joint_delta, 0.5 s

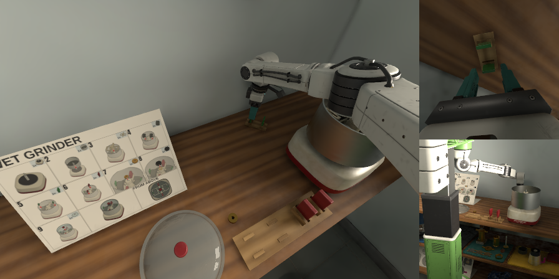R joints 58 78 -103 53 88 -73 -31, 861 -401 872, -1 0 -100, -48 88 0, 51. Torso joints 483. Base. Camera 503 146 1401, 51 -41 -75, -63 -78 0

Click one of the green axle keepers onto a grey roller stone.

R484479502463492514482500
